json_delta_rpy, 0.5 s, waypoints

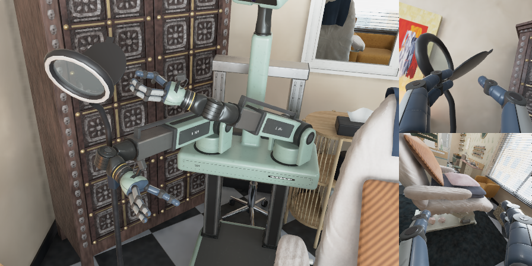R 666 -205 1092, 42 86 -29, 89 -33 32, 126, tips 0 -75 146, 12 74 147, -12 74 147. L 463 -336 1394, 19 -91 37, -97 -12 21, 46, tips 0 32 146, 12 -31 147, -12 -31 147. Camera 1454 57 1772, -87 -17 -47, -21 98 3

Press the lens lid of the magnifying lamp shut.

{"right": {"position": {"x": 0.2, "y": -0.2, "z": -0.1}}, "left": {"position": {"x": -43.6, "y": -46.5, "z": -0.8}, "rotation": {"roll": 7.5, "pitch": -11.7, "yaw": 4.9}, "thumb": {"thumb_x": 0.0, "thumb_y": 0.3, "thumb_z": 0.1}, "index": {"index_x": 0.0, "index_y": 0.2, "index_z": 0.3}, "middle": {"middle_x": 0.0, "middle_y": -0.3, "middle_z": 0.1}}}
